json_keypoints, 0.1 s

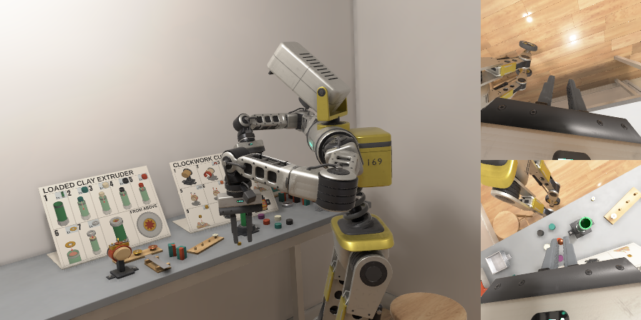R 303 -306 219, -19 42 -89, 91 40 0, 11. L 340 332 193, 0 0 -100, 99 13 0, 25. Base. Camera 276 1532 645, 4 -98 -20, -100 -3 -8
{"right": {"points": [325.5, -356.3, 325.9, 288.9, -312.2, 219.4, 316.9, -299.8, 219.2]}, "left": {"points": [339.7, 332.3, 312.5, 362.0, 335.0, 192.5, 317.1, 329.3, 192.6]}, "base": [0.0, 0.0, 0.000]}

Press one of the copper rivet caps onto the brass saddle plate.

{"right": {"points": [324.9, -356.3, 326.1, 293.2, -310.0, 219.5, 311.8, -301.9, 219.5]}, "left": {"points": [339.7, 332.3, 312.6, 361.8, 335.1, 192.6, 316.9, 329.4, 192.7]}, "base": [0.6, 0.0, 0.124]}
